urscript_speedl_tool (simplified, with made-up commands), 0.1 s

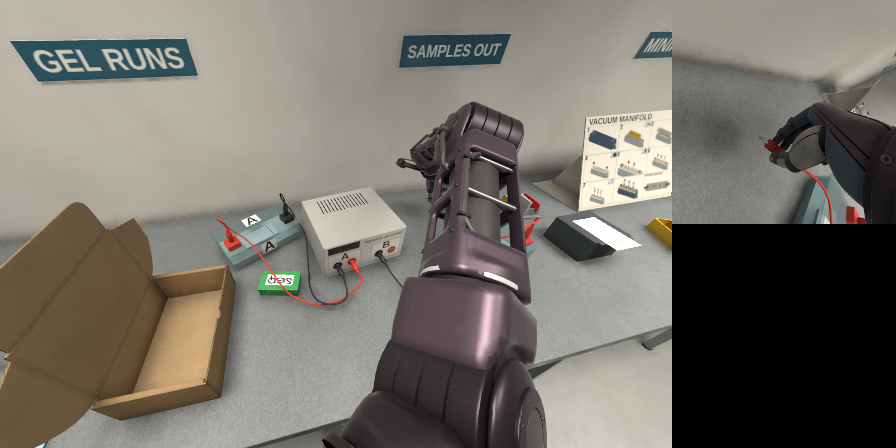R 304 424 618, 11 99 -12, 73 0 68, 8, tips 13 27 105, 20 48 106, 6 48 105, -9 35 47, -18 35 43. Base. Head -50 40. Camera 501, 0 65 76, 100 0 0

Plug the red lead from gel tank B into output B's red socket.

speedl(in_tool([0.000, 0.000, 0.000, 0.00, 0.00, 0.00]), a=5)
rq_move(255)
set_thumb([0.000, 0.000, 0.000])
set_index([0.000, 0.000, 0.000])
set_middle([0.000, 0.000, 0.000])
set_ring([0.000, 0.000, 0.000])
set_little([0.000, 0.000, 0.000])
set_base([0.000, 0.000, 0.00])
set_head([0.00, 0.00])
